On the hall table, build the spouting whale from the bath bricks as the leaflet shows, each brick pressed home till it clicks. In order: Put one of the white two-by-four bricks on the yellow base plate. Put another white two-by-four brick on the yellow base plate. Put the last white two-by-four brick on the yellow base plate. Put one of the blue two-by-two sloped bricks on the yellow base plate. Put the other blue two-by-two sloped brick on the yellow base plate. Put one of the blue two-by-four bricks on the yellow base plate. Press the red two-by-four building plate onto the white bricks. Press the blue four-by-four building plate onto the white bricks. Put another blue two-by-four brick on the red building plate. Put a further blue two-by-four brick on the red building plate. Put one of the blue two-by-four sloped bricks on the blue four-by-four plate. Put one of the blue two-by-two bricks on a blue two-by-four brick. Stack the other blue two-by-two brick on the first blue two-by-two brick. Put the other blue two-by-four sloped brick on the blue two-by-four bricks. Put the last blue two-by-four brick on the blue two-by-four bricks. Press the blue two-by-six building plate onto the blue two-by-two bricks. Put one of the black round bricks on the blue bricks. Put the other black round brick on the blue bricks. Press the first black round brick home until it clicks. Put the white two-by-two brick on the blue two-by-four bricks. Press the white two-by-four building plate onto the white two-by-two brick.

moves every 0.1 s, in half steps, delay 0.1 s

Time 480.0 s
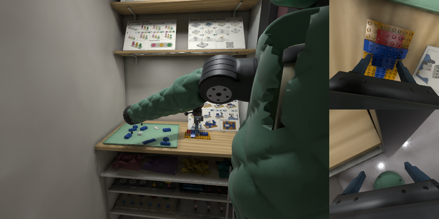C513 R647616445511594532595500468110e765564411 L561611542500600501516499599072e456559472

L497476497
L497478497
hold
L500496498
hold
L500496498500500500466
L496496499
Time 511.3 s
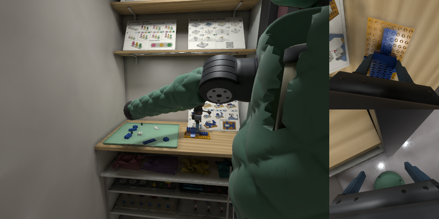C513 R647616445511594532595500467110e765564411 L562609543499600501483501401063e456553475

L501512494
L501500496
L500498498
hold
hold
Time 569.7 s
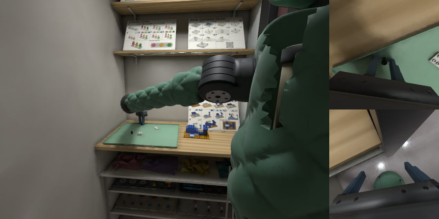C513 R647616445511594532595500468110e765564411 L449616602500600500574500432032e453543476

hold
hold
L500496498500500500468
hold
hold
hold
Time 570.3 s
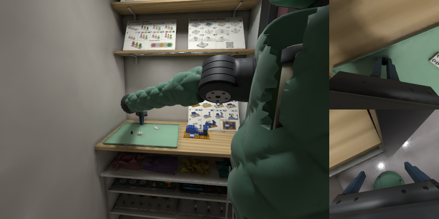C513 R647616445511594532595500467110e765564411 L449616603500600500574500432014e453543476

L503478495
L506450493
L515438487
L533452481500502500500
L554470469500504500500
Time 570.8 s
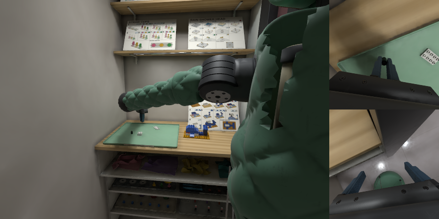C513 R647616445511594532595500468110e765564411 L451608601500600500573500432014e450540474

L572478461500504500500
L591482451500506500500
L607482442498508500500e489498487
L614480437498508498500e492496492
L619478436498508498500e495500493
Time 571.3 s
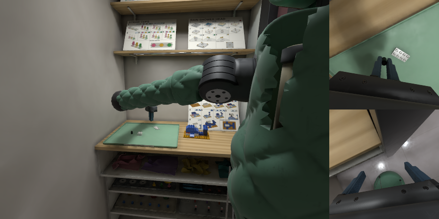C513 R647616445511594532595500467110e765564411 L475603589499600500569501428014e443538467

L618480438498508498500e502504500
L621480437500508498500e507510506
L617480436500508500500e510514508
L619480434498508500500
L619480436498508500500
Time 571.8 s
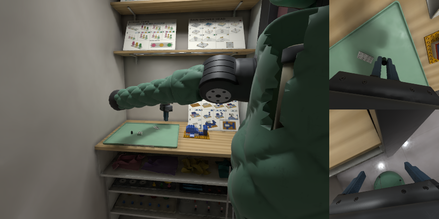C513 R647616445511594532595500467110e765564411 L506598573499600501564501423014e440536464

L619480436498508498500
L614484439498508498500
L605490443498506500500
L591494451500504500500
L574496461500504500500
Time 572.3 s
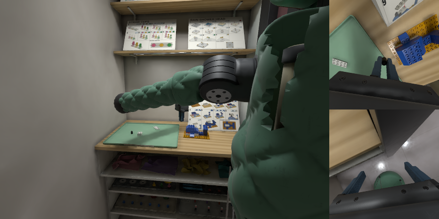C513 R647616445511594532595500468110e765564411 L537595558500600500559500419014e446541469

L556496469e526516522
L543498475500502500500
L526498483500502498500
L515504489
L508504493
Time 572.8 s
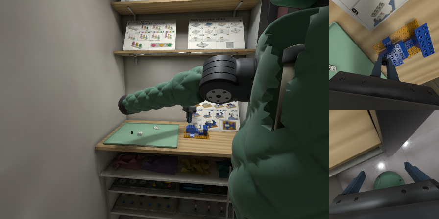C513 R647616445511594532595500468110e765564411 L548595552500600500557500418014e450545472

hold
hold
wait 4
L500502498498500498500
L500510498499500496500
L503510497499500496500
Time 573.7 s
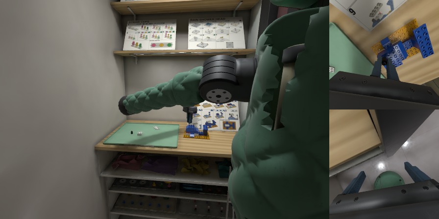C513 R647616445511594532595500467110e765564411 L549596552501600500557499418014e450545472

L503506495500500498500
L501502496
L497498497
L498496500
L502496500
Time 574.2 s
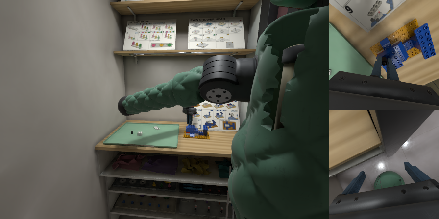C513 R647616445511594532595500467110e765564411 L549599552503600499557498418014e449546472

L503498497
L502498492
L499502494
L500506498
L500508498
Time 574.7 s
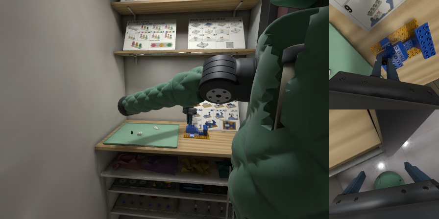C513 R647616445511594532595500467110e765564411 L549599552503600500557498418014e449546471

hold
L500506498
L500502500
hold
hold
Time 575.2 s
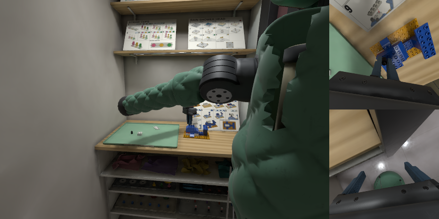C513 R647616445511594532595500468110e765564411 L549599552503600499557498418014e450546472

hold
L501496496
hold
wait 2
L500496498500500500513
hold
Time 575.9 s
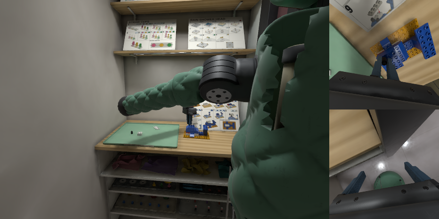C513 R647616445511594532595500467110e765564411 L549599552503600499557498418014e450546472

hold
hold
L500488498
L498468498
L488456497
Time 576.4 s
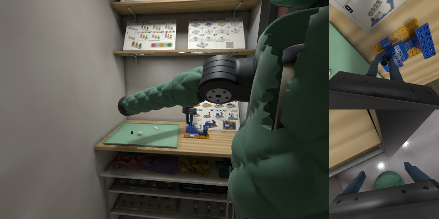C513 R647616445511594532595500467110e765564411 L549598552503600499557498418027e450546472

L468464497
L446478496
L423490495
L400498496500502502500
L382506496
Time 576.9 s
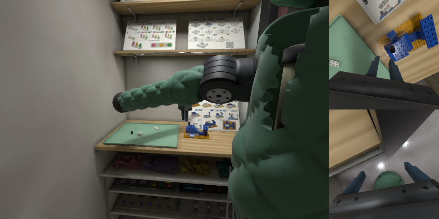C513 R647616445511594532595500468110e765564411 L537592552503600499557498418027e442539466

L376514497502502500500
L372518496
L370518496
L372518496500502502500
L366520497
